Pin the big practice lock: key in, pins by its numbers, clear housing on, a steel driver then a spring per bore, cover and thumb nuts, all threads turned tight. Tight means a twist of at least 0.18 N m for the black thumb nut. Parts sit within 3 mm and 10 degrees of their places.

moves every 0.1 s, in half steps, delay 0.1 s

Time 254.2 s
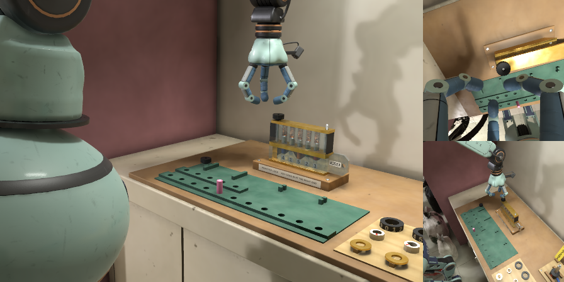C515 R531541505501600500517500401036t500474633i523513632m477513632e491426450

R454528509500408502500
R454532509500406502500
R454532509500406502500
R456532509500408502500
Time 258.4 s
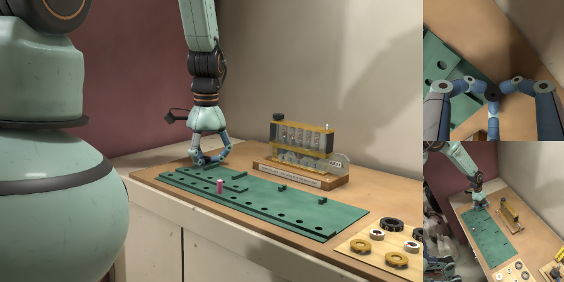C515 R499580512500600501550500586021t500481632i516510631m485509631e483444468

R504446500500494500500
R512420496500466500500
R524408488498436502500
R540408481498416502500
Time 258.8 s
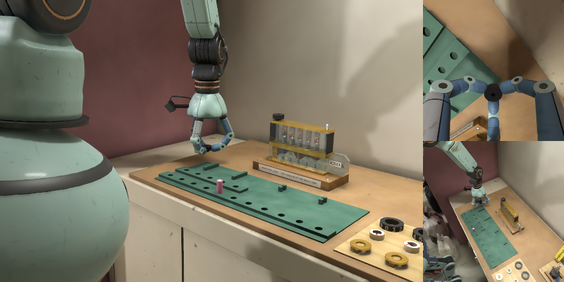C515 R501567511500600501534499594021t500481632i516510631m485509631e482433462

R554418475500408502500i492493494m507495495
R571430469500406502500
R581444463500406500500
R587456459500404500500
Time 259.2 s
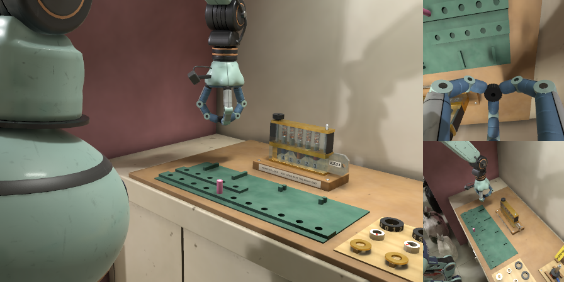C515 R514550505499600500468499595021t500481632i516509631m485509631e486424452

R591468457498404500500
R593478458500404500500
R595486456500404500500
R595492454500404500500t500507496i492494495m506495496
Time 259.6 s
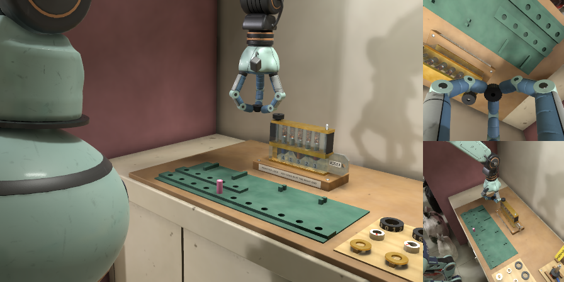C515 R533544496499600500414499550021t500480632i516509631m485508631e494424445

R595496456500404500500
R595500456500406500500
R591504455500412500500
R577508463500440500500
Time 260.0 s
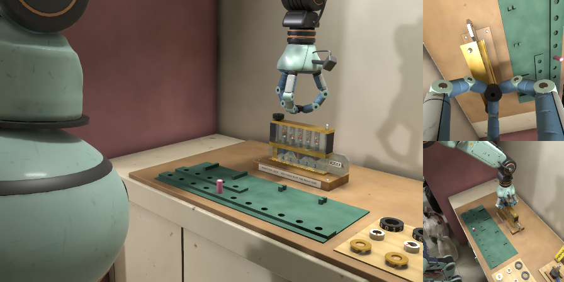C515 R554543486499600499402499483021t500481632i516509631m485508631e504429441

R558508473500472498500
R530504484
R510500496
R500500500
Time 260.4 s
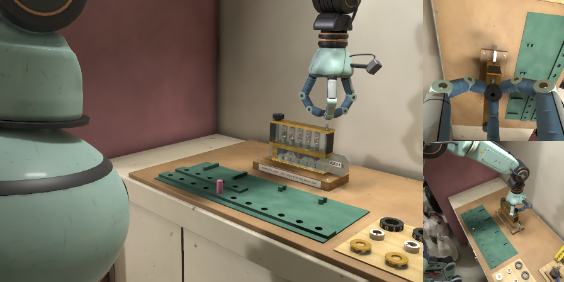C515 R565544481500600499407499463021t500481632i516508631m485508631e508432440

hold
hold
hold
R500508498502500500500m506494496
R500514496
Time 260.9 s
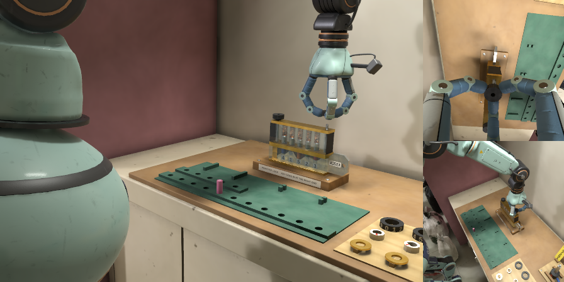C515 R565544481500600499407500463021t500481632i516508631m485508631e508432440

R498514496
R498510500
R500510500
R500510500
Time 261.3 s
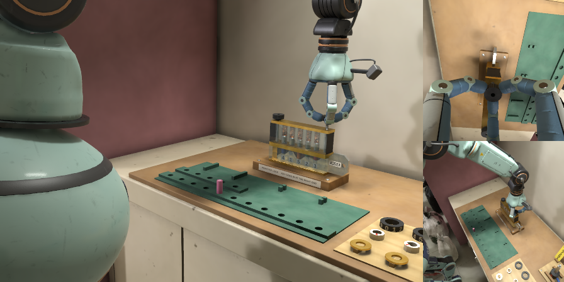C515 R564547481500600500407500463021t500481632i516508631m485508631e509433440

R500506500
hold
hold
R500504500
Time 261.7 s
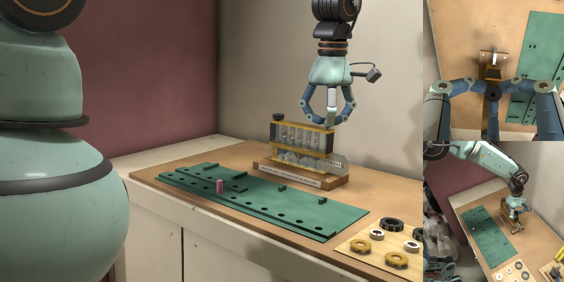C515 R564548481500600500407500464021t500481632i516508631m484508631e509434440

R500508500
R500508500t500507495i493493495
R500506500
hold
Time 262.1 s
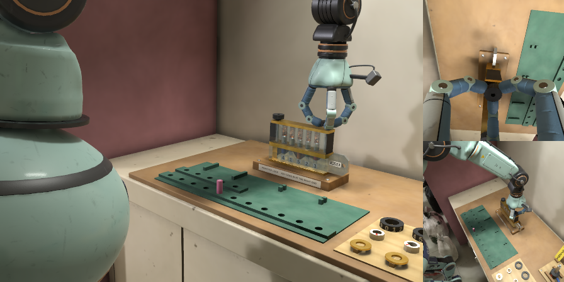C515 R564550481500600500407500464021t500481631i517508631m484508631e509434440

hold
R500502500500544500500
R500502500500586500500
R500502500500602500500
R500502500500604500500
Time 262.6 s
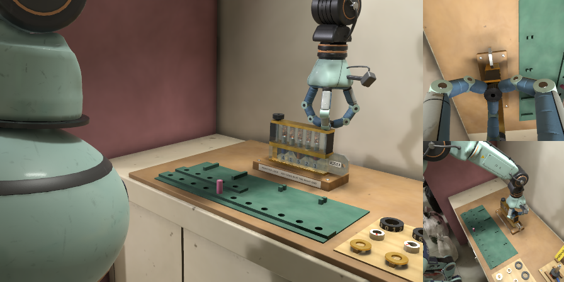C515 R564550481500600500400500494021t500481631i517507631m485508631e509434440

R500500500498606500500
R500500498498604500500t500507497i491496495m506494496
R500502498500604500500
R500500498500606500500
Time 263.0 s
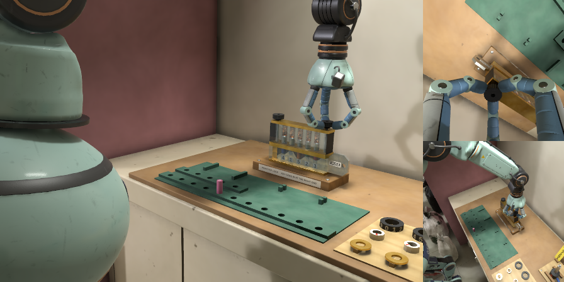C515 R565550481500600500424500566021t500481631i517507631m484508631e509435440

R498500498500604500500
R498502500498604500500
R498502500498604500500
R498500498500604500500
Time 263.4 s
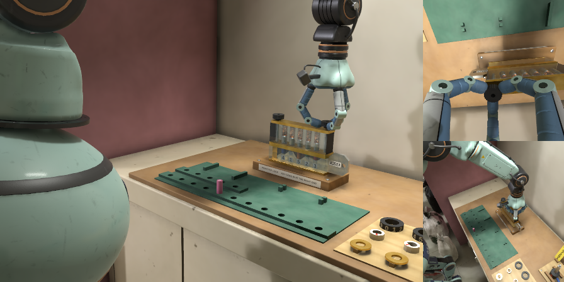C515 R565550481500600500503500600021t500481631i516508631m484508631e509435441

R498500498500604500500
R498502500500604500500
R498502500500604500500
R498500500498604500500
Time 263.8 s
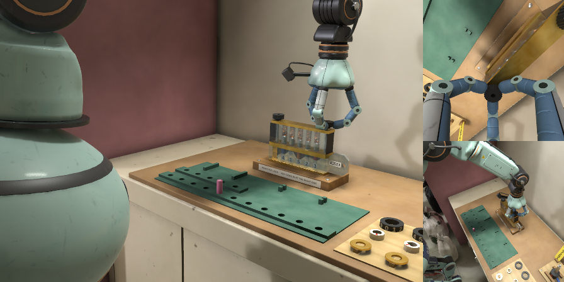C515 R565550481500600500572500569021t500481631i516508631m484508631e509435440

R498500500498604500500
R498502500500604500500
R498500500500606498500m507493494
R498500500498604500500
